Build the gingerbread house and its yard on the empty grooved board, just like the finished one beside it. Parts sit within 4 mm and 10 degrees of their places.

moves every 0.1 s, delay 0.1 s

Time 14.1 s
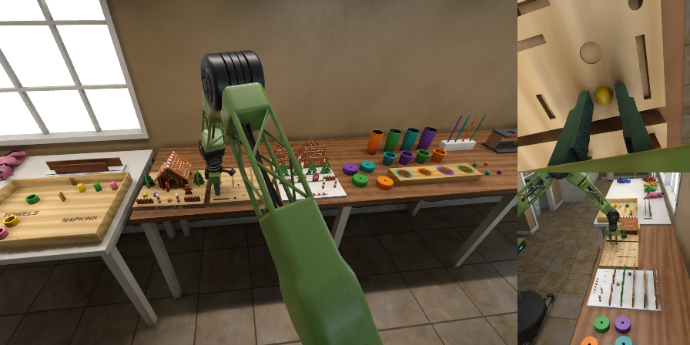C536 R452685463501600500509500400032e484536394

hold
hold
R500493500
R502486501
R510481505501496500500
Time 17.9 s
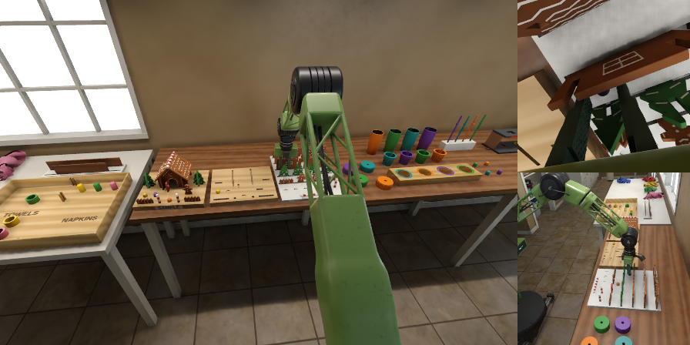C536 R534682506500600500600500493032e538548415

R499512500
R500512500
hold
R500502500
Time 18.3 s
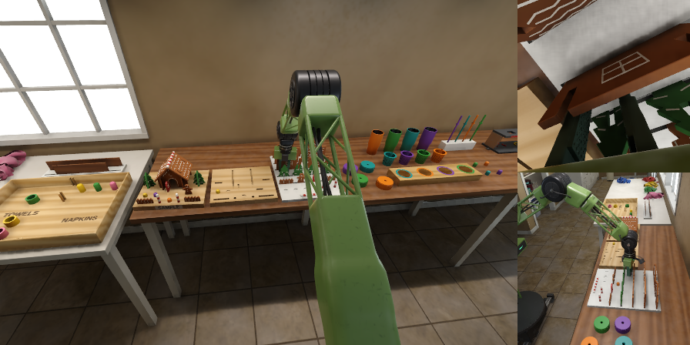C536 R534686506500600500599500488032e538551416

R500500500500500500480
hold
hold
hold
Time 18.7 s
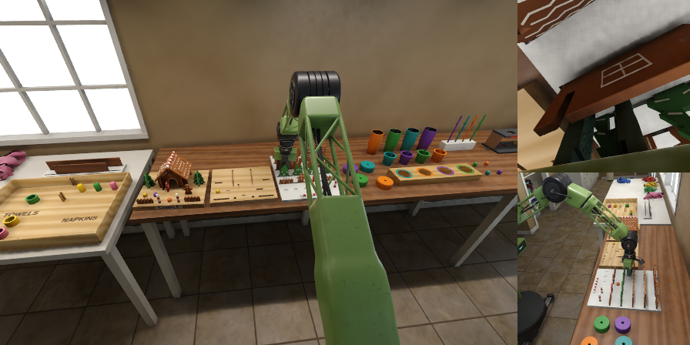C536 R534687506500600500599500488019e538551416

hold
R500500500500500500492
hold
hold
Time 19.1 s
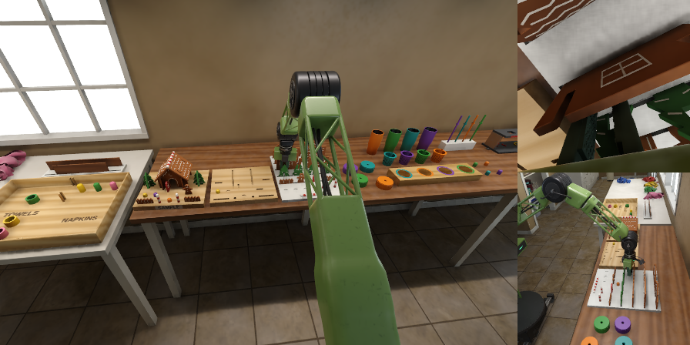C536 R534687506500600500599500488018e538551416

R500492500
R500484499
R499474499
R497470498500501500500
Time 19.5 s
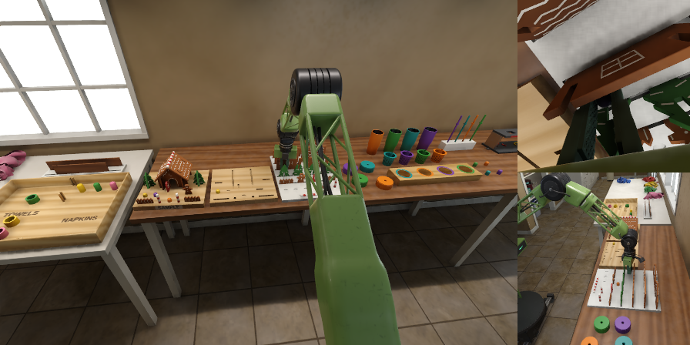C536 R534682506500600500599500488018e538549415

R491462495499503500500
R485458491499505500500
R475463485500507499500
R467472479500508499500
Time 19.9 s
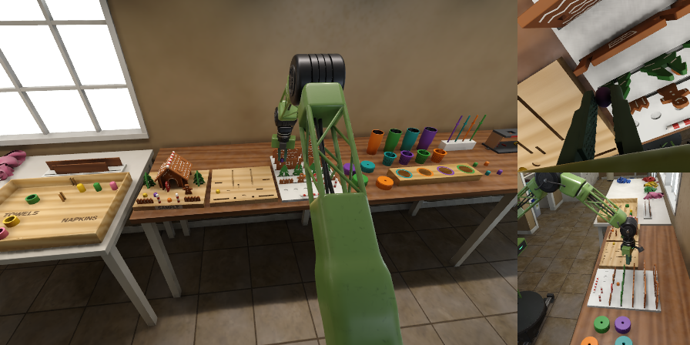C536 R529666504500600500598500482018e536539409

R459486476500509500500
R457498474500510500500
R456508473500510500500
R457513474500509500500
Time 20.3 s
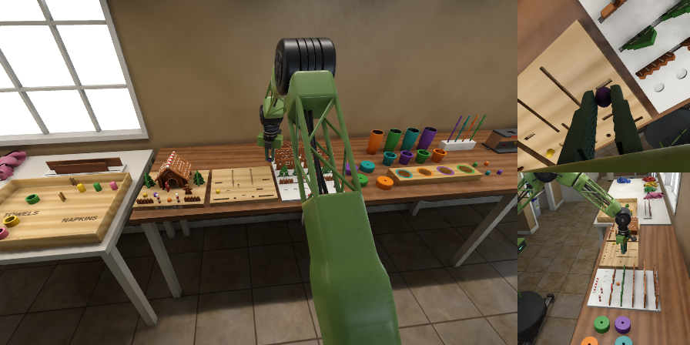C536 R511662493501600501595499469018e526530401

R458515474500509501500
R458516474500510501500
R458516474500510500500
R458517475499509500500
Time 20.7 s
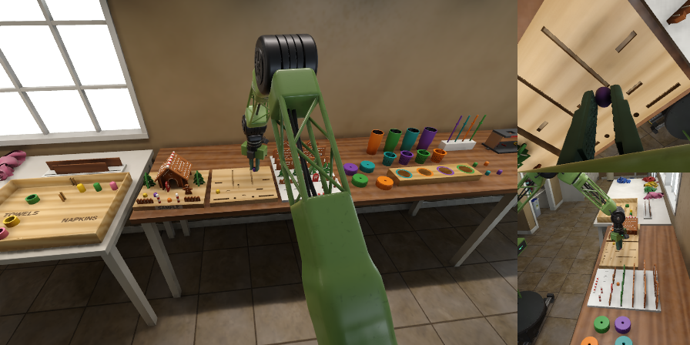C536 R493668482500600501589500455018e514528398

R458517475499509500500
R460516475500509500500
R464515477500507500500
R469514481500506501500
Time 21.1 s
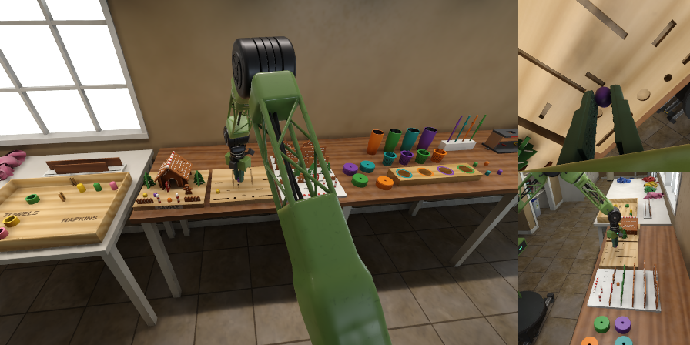C536 R475675471501600500583499444018e502529395

R475513485500505501500
R480511488500504500500
R487510493
R493510496
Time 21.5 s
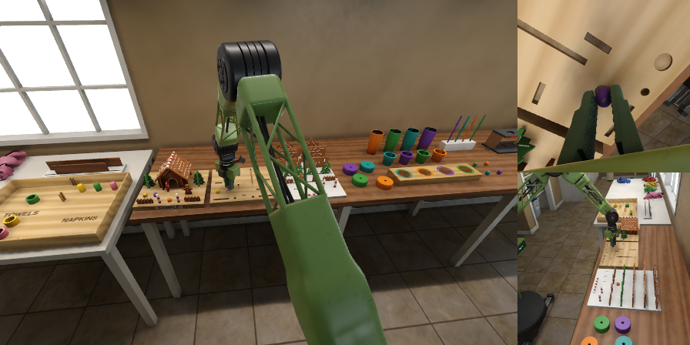C536 R465681465501600500579500438018e494530394

R498506498
hold
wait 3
R500501500
R500502501
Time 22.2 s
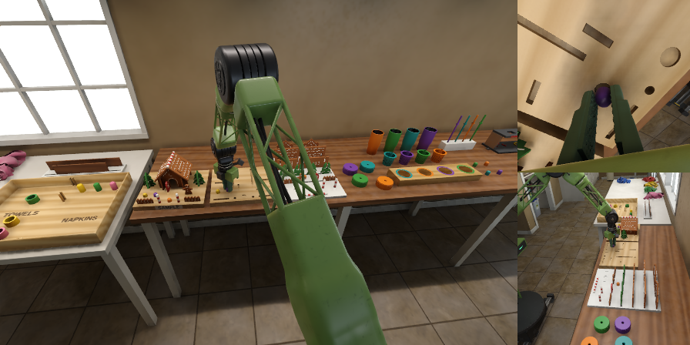C536 R464683464501600500579500438018e492532394

R500503501
R500504500
R500505500
R500504500
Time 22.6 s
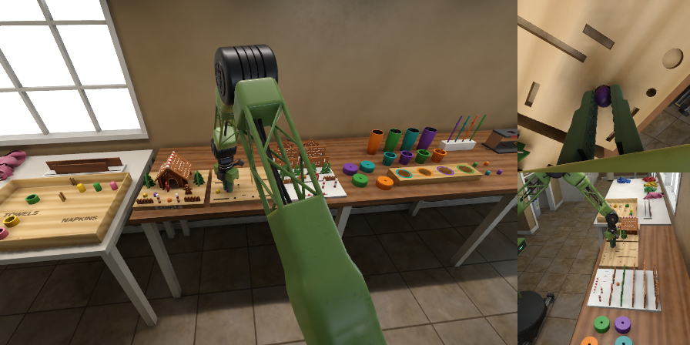C536 R464684465501600500579500438018e492533395

R500502500
hold
hold
R500500500500500500514
hold
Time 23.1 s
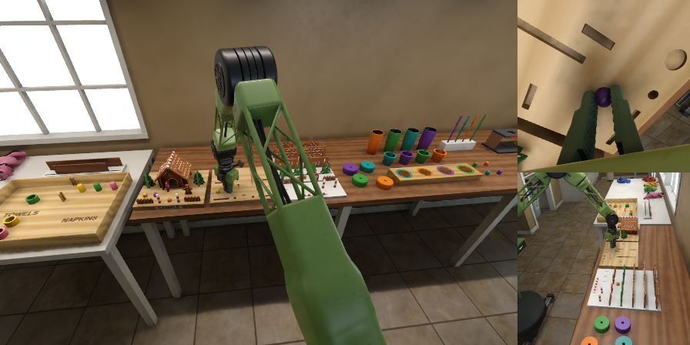C536 R464685465501600500579500438018e492534395

hold
hold
hold
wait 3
R500492500
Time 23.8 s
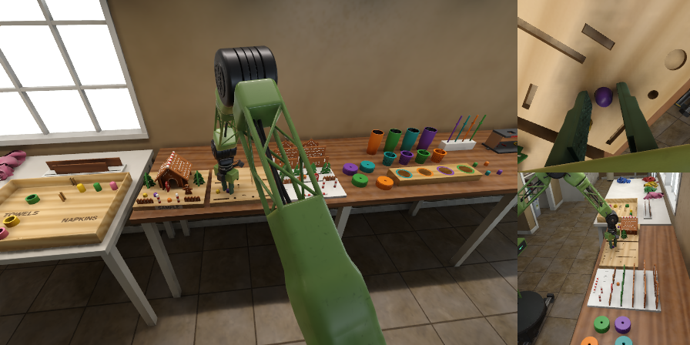C536 R464685465501600500579500438032e492533395

R502484501
R511479503500499500500
R522480507500497500500
R535482511500496500500
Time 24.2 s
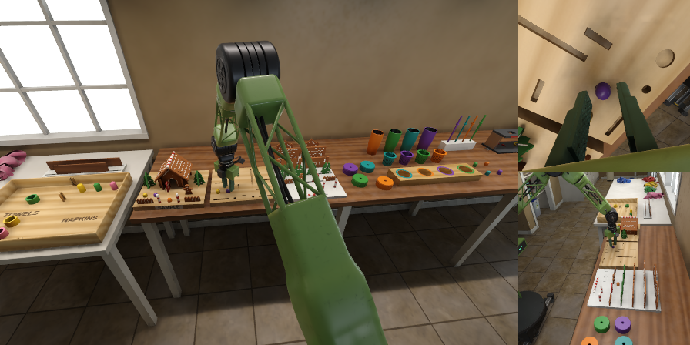C536 R466680465501600500579500439032e494530393

R546485514500494500500
R551490516500493500500
R553493516500493500500
R553494516500492500500
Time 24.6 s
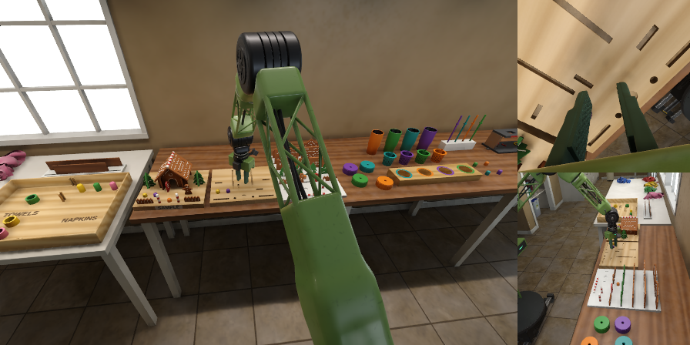C536 R484673471500600501584500446032e506526394

R553495517500491500500
R553495517500492500500
R553495517500492500500
R553495516500491499500
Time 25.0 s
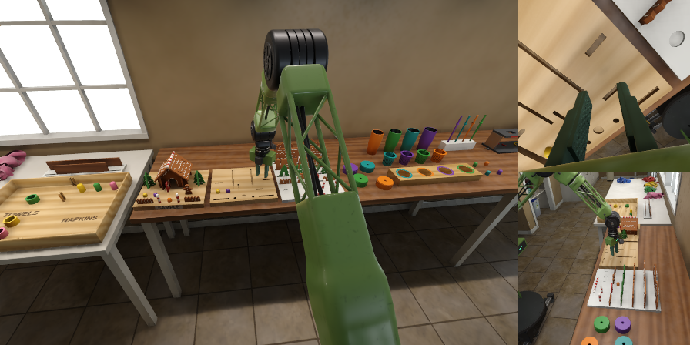C536 R507671478500600500590500456032e521525397

R553495516500491499500
R553495517500492500500
R554496517500492500500
R553496516500492500500
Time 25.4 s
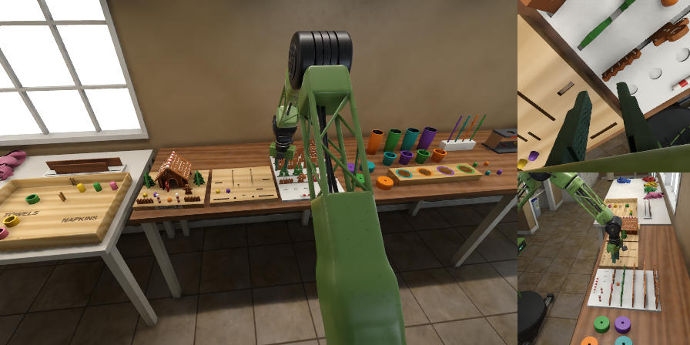C536 R530668485500600500595500468032e536527400

R551498516500493500500
R546507514500494500500
R538517512500494499500
R524523508500496499500
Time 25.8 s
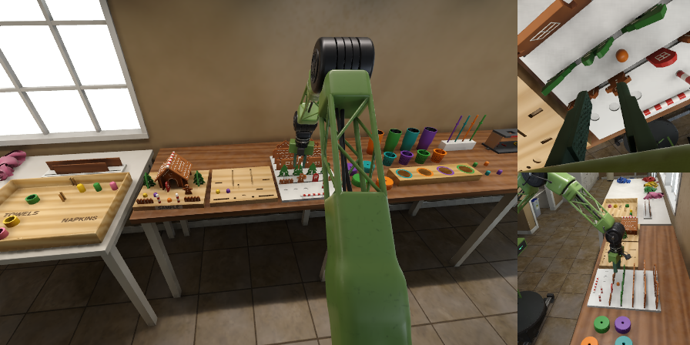C536 R552669491499600500598501479032e549530403

R513526504500497500500
R505522502
R502517500
R500509500
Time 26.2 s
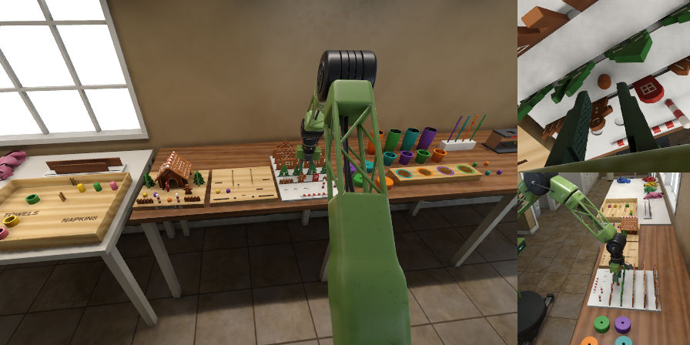C536 R559679493500600500599500484032e554538408

hold
hold
hold
R500507500
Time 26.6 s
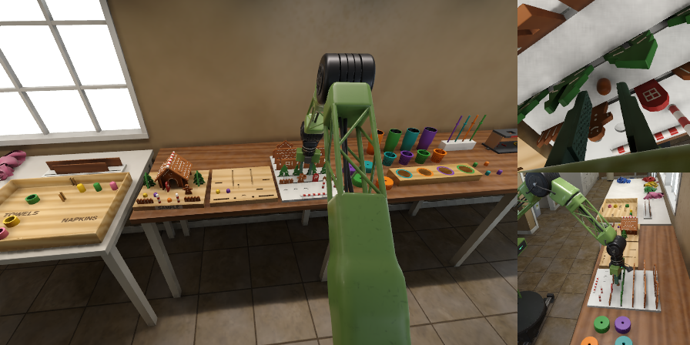C536 R560681493500600500599500484032e554539409

R500513500
R500515500
R500512499
R500507500
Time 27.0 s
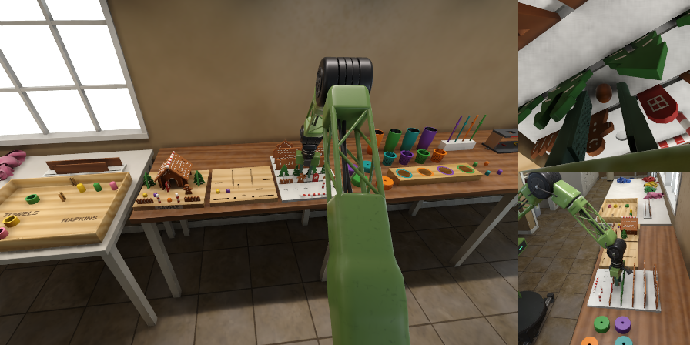C536 R560686493500600500599500484032e554542411

hold
hold
R500500500500500500480
hold
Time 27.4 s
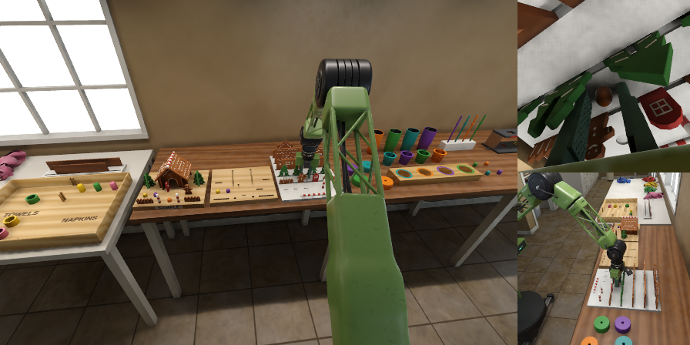C536 R560687493500600500599500484031e554543411

hold
hold
hold
R500500500500500500492
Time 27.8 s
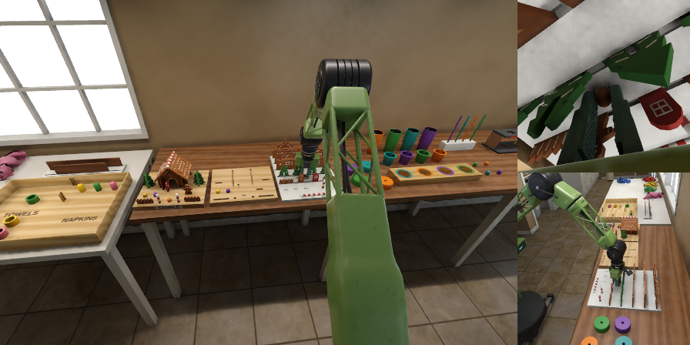C536 R560687493500600500599500484018e554543411

hold
hold
R500491500
R499482499
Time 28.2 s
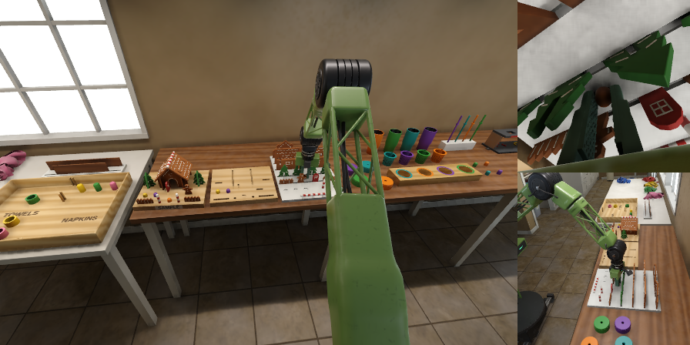C536 R560687493500600500599500484018e554543411

R497472498
R493467497500502500500
R483463491500505500500
R471463485500507500500
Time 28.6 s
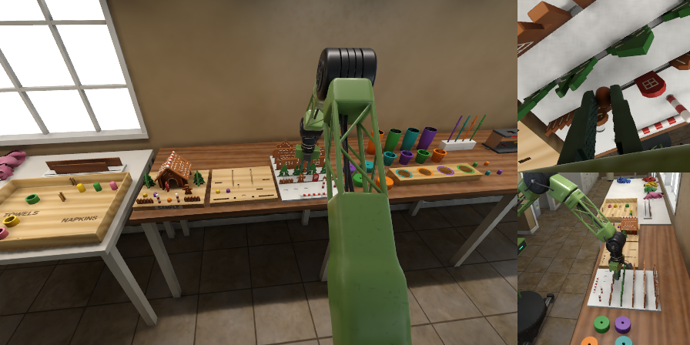C536 R557674492500600500598500482018e553536407

R460474481500509500500
R454488478499510500500
R450500476499510500500
R450507475500510500500
